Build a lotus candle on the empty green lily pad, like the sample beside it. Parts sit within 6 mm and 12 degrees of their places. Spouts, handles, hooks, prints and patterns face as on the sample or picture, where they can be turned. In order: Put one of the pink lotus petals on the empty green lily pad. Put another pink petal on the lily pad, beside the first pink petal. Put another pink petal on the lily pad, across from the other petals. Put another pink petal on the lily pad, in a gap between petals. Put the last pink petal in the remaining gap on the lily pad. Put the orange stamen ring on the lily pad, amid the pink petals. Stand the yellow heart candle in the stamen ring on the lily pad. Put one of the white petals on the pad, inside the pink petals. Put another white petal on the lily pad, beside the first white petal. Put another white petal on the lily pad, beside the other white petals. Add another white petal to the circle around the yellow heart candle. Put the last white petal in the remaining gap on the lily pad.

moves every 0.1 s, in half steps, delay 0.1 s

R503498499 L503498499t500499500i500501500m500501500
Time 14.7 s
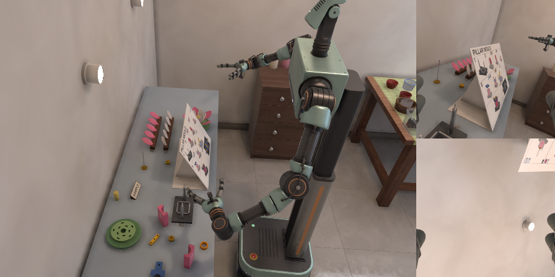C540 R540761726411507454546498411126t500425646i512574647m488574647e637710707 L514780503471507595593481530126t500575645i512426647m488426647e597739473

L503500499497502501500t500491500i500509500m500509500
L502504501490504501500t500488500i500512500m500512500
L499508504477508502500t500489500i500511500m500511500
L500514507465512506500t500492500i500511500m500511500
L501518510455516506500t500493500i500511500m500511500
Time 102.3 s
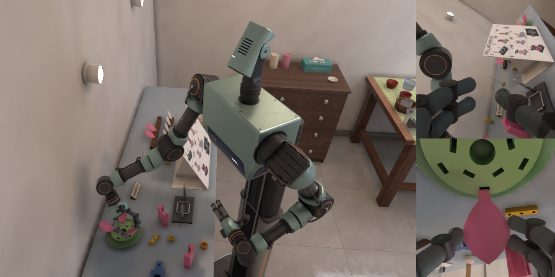C540 R434826476545583466561500579045t500469645i512531647m488531647e475747528 L527774471461508592546588512020t500519645i512482647m488482646e613739455

R504500501
R507500497502500501500
R508500495503500499500
R508498495503500499500
R508498495
R508500495
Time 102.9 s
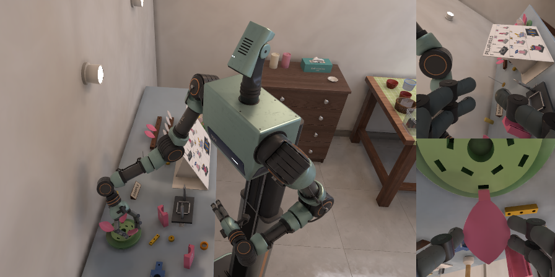C540 R435826476545583467561499579045t500469645i512531647m488531647e476747527 L527774471461508592546588512020t500519645i512482647m488482646e613739455

R506504499503500499500
R502508501
R502510501500500500500
R502510501
R503510499
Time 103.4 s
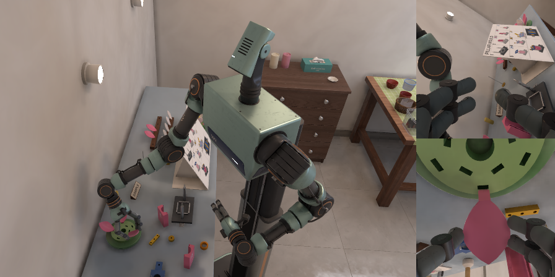C540 R436828475545583468561497579045t500469645i512531647m488531647e475747526 L527774471461508592546588512020t500519645i512482647m488482646e613739455

R501510498
R502510501
R502508501
R502508501
R503508499
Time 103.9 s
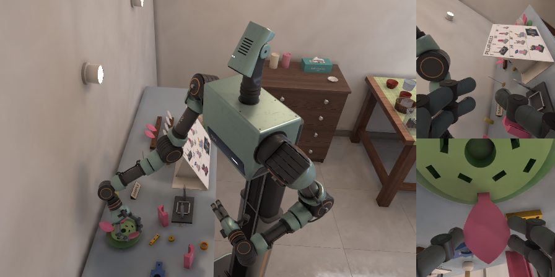C540 R436831475545583468561498579045t500469645i512531647m488531647e474746524 L527774471461508592546588512020t500519645i512482647m488482646e613739455

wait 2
R502498501
hold
Rt500504499m500496499
Rt500501500i500499500m500499500
Rt500499500i500501500m500501500
Rt500498500i500502500m500502500
Rt500498500i500503500m500502500
Ri500502500
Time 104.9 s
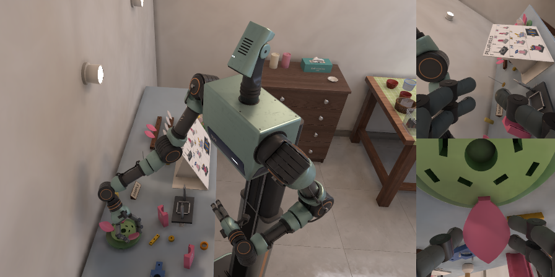C540 R436832475545583468561498579048t500467645i512532647m488532647e473746524 L527774471461508592546588512020t500519645i512482647m488482646e613739455

Ri500501500
hold
hold
R498484503
R495470508500498500500
R494466513501496503500
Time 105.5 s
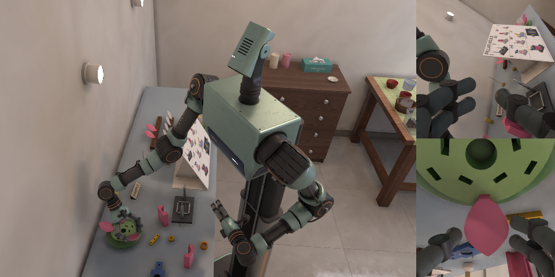C540 R436831475545583468561498579050t500466645i512534647m488533647e474746524 L527774471461508592546588512020t500519645i512482647m488482646e613739455

R495470518499490504500
R500474533499476509500
R503478547497460515500
R504482560498448518500
R501482568498442518500
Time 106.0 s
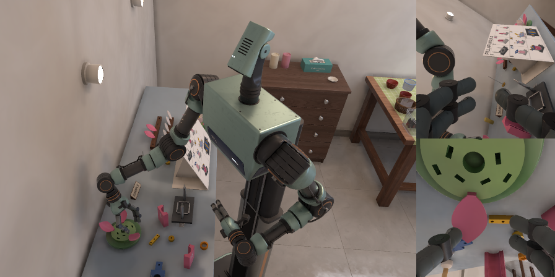C540 R435823484544587477541503591050t500466645i512534647m488533647e477748530 L527774471461508592546588512020t500519645i512482647m488482646e613739455

R501482572499440516500
R502480573499440516500
R502480573499440516500
R502480573498438513500
R503478576500438512500
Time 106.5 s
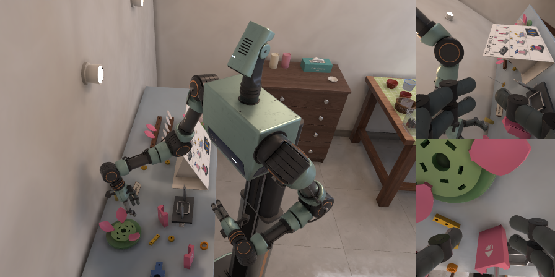C540 R434819504536593499486507599050t500466645i512534647m488533647e483750539 L527774471461508592546588512020t500519645i512482647m488482646e613739455

R504476574501440513500
R503472576501438513500
R504470574503438509500
R505468573505438508500
R506466571505438508500
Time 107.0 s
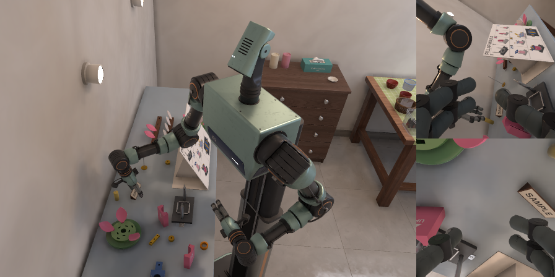C540 R435812525521596517434501575050t500466645i512534647m488533647e490750554 L527774471461508592546588512020t500519645i512482647m488482646e613739455

R506464571506438506500
R505466565506442506500
R504470555507448504500
R504474545507456504500
R502480530505470503500
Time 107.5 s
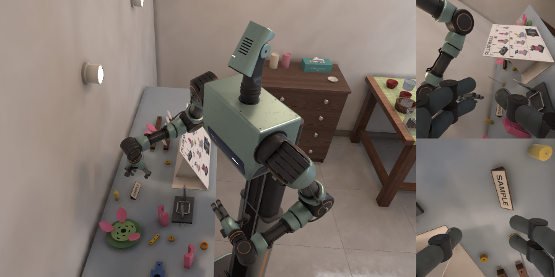C540 R435804541504596528406494534050t500466645i512534647m488533647e496744573 L527774471461508592546588512020t500519645i512482647m488482646e613739455

R502488516503482499500
R501494506503492499500
hold
R503498499500500500500
hold
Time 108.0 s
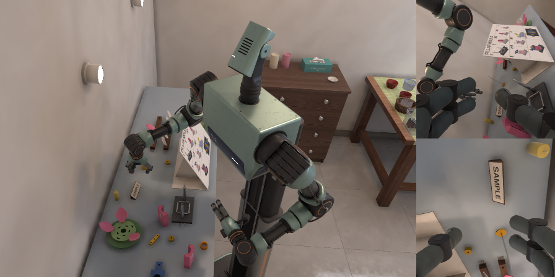C540 R435801545498595531402492518050t500466645i512534647m488533647e496740579 L527774471461508592546588512020t500519645i512482647m488482646e613739455

hold
hold
B497496500
B491489500
B485481500
B479473500
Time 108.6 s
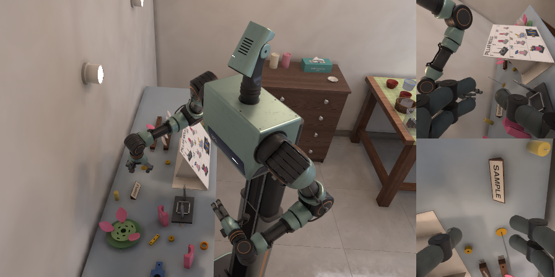C540 R436801547498595531402492518050t500466645i512534647m488533647e497740582 L527774472461508592546588512020t500519645i512482647m488482646e614739458

B473466500
B468460500
B464455500
B461451501
B459448501
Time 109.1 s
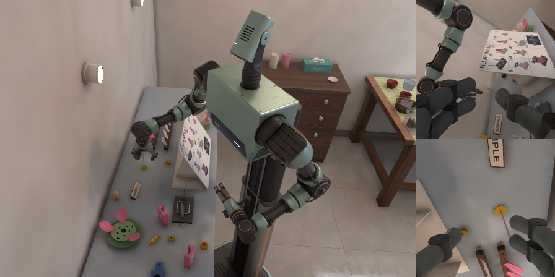C540 R439801572498595531402492518050t500466645i512534647m488533647e500739606 L531774497461508592546588512020t500519645i512482647m488482646e617739481

B458446500
B457446500
B458447500
B459448500
B461451500
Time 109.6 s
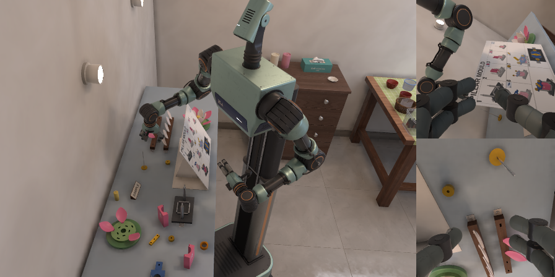C540 R443801608498595530402492518050t500466645i512534647m488533647e504740641 L535774534461508592546588512020t500519645i512482647m488482646e621739517

B465457500
B469461500
B474466500
B479473501
B484480500
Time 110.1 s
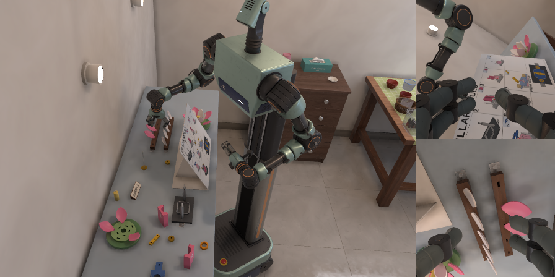C540 R446801636498595530402492518050t500466645i512534647m488533647e507740671 L538774562461508592546588512020t500519645i512482647m488482646e624739547

B491489500
hold
hold
hold
hold
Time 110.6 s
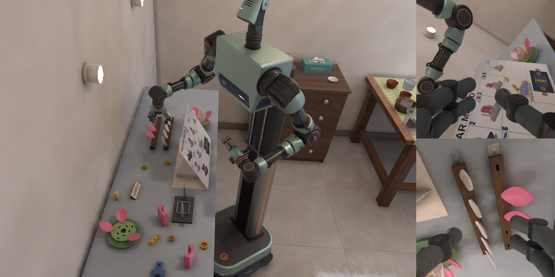C540 R447801644498595530402492518050t500466645i512534647m488533647e508740678 L539774570461508592546588512020t500519645i512482647m488482646e625739554

hold
hold
hold
hold
hold
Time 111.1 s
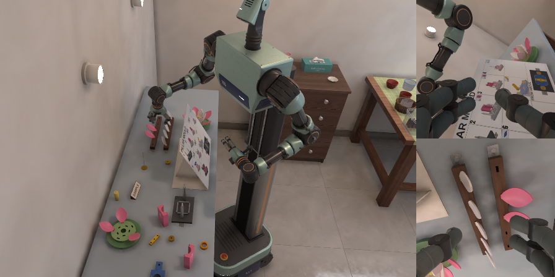C540 R447801644498595530402492518050t500466645i512534647m488533647e508740678 L539774570461508592546588512020t500519645i512482647m488482646e625739554

hold
R499502504502494501500
R498506511502484501500
R494510520503470502500
R490514527505458503500
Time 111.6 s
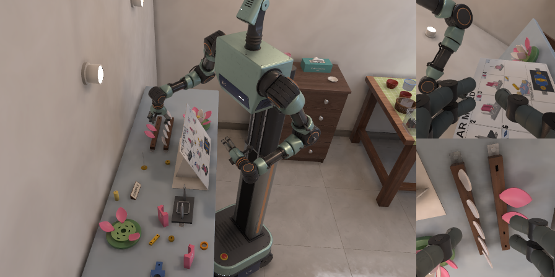C540 R447802645496595531401492513050t500466645i512534647m488533647e508739679 L539774570461508592546588512020t500519645i512482647m488482646e625739554

R488518533505450503500
R487522535507444504500
R486522536507442504500
R486522536508442503500
R486522536508442503500
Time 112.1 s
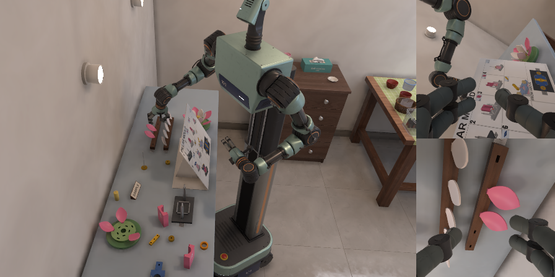C540 R443807653481593531405490472050t500466645i512534647m488533647e512733687 L539774570461508592546588512020t500519645i512482647m488482646e625739554

R484522535508442503500
R485520533508442503500
R487520535508442503500
R488522533508442503500
R488522533508442503500
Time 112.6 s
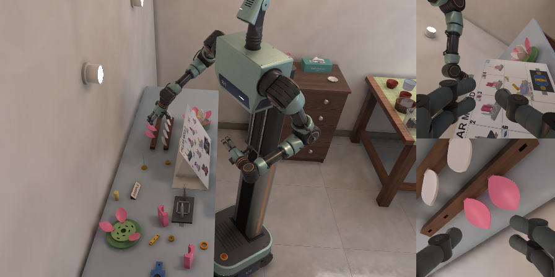C540 R438813663462590521438492422050t500466645i512534647m488533647e512722697 L539774570461508592546588512020t500519645i512482647m488482646e625739554

R486520532509442504500
R488520530509444504500
R491518525508452503500
R493520522505458503500
R494528513503474502500
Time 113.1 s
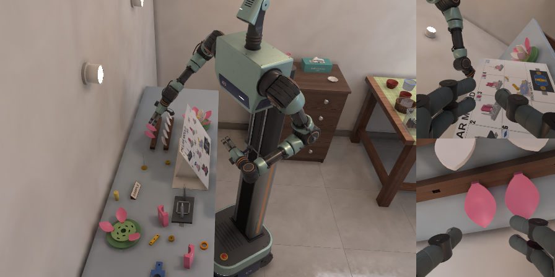C540 R435820672453588506484499401050t500466645i512534647m488533647e511715701 L539774570461508592546588512020t500519645i512482647m488482646e625739554

R494536506502490501500
R496532499
R497522498
R499512497
R501506498
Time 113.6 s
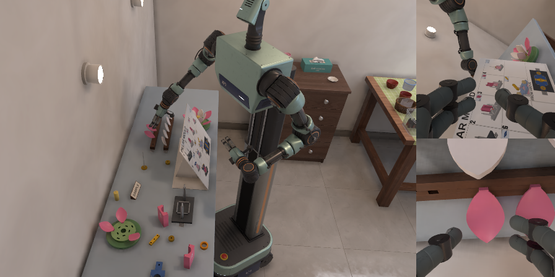C540 R433828674452587502496500400050t500466645i512534647m488533647e514722697 L539774570461508592546588512020t500519645i512482647m488482646e625739554

hold
hold
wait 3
R499498497
hold
hold
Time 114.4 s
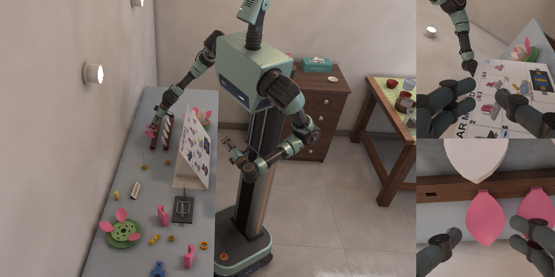C540 R433829673452587502496500400050t500466645i512534647m488533647e514723696 L539774570461508592546588512020t500519645i512482647m488482646e625739554

hold
R497504501502498501500
R496512502502496501500
R494516501
R494516498
R494516498
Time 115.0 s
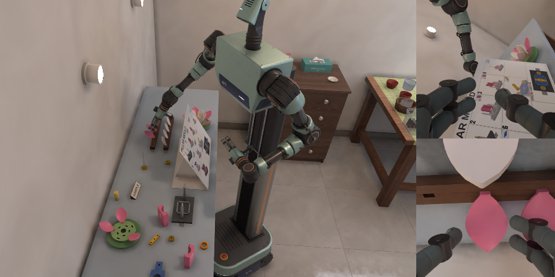C540 R432831674451587501498501400050t500466645i512534647m488533647e514726694 L539774570461508592546588512020t500519645i512482647m488482646e625739554

R497514498
R498512499
R498508499499500502500
hold
Rm500501500
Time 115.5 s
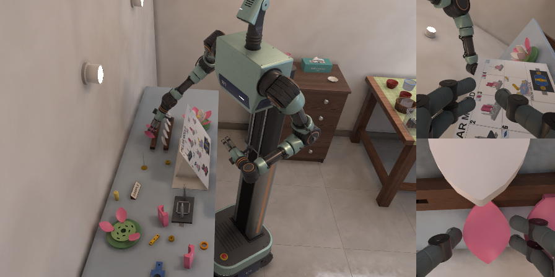C540 R430835674451587501498500400050t500466645i512534647m488533647e514730691 L539774570461508592546588512020t500519645i512482647m488482646e625739554

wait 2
Rt500501500i500499500m500499500
Rt500505499i500497499m500497499
Ri500496499m500496499
Rt500505499
R499494497i500497500m500496500
R499488497
R500482500
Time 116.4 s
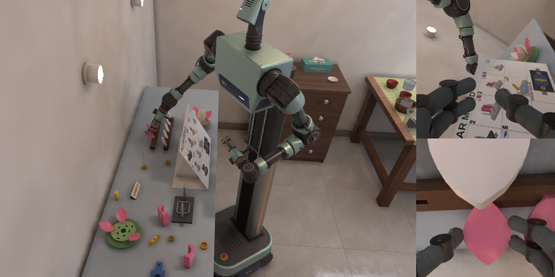C540 R431835674451587501498500400046t500468645i512532646m488531646e515730691 L539774570461508592546588512020t500519645i512482647m488482646e625739554

R502478501
R498466496501498498500t500504500i500497500
R490452489504492498500
R479436470506482499500
R473428446507476497500
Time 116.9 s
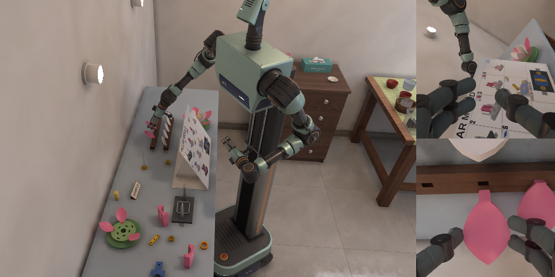C540 R430829673451587501499501400046t500468645i512531646m488531647e512723696 L539774570461508592546588512020t500519645i512482647m488482646e625739554

R468428424507472497500
R468440410504470501500
R470454404503470502500
R471466398501470503500
R472476393499472504500
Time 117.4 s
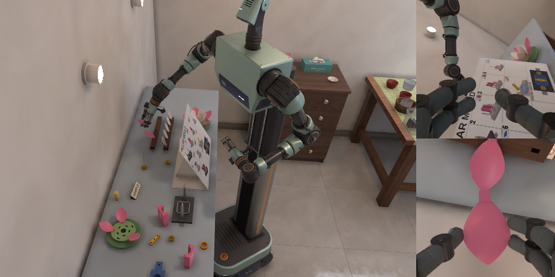C540 R421811653453588493526506404045t500468646i512531647m488531647e504719697 L539774570461508592546588512020t500519645i512482647m488482646e625739554

R473482392498472503500
R476486391498472503500
R476490391498472503500
R478492402498476503500
R481492416498480503500
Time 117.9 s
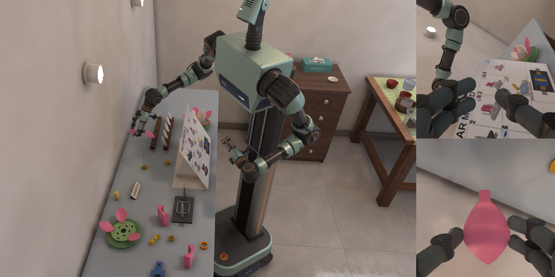C540 R414807627453586481548506412045t500468646i512531647m488531647e504738680 L539774570461508592546588512020t500519645i512482647m488482646e625739554

R488494437498484503500
R493496460499490502500
R498496477500494500500
hold
hold
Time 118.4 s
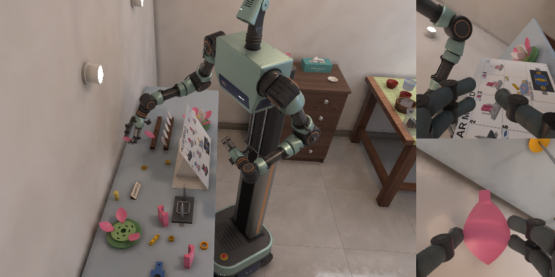C540 R410805608455585473561506421045t500468646i512531647m488531647e503745667 L539774570461508592546588512020t500519645i512482647m488482646e625739554

hold
R500498500
hold
B504505500
B510514500
B517525500
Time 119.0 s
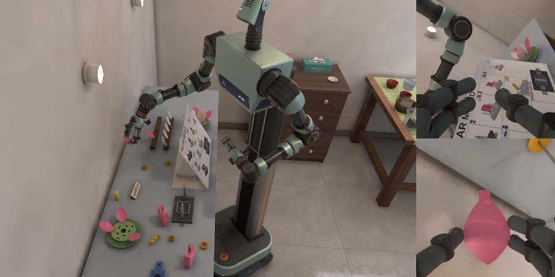C540 R410805608455585473561506421045t500468646i512531647m488531647e502745666 L539774570461508592546588512020t500519645i512482647m488482646e625739553

B523535500
B528543500
B532548500
B534551499
B536554499
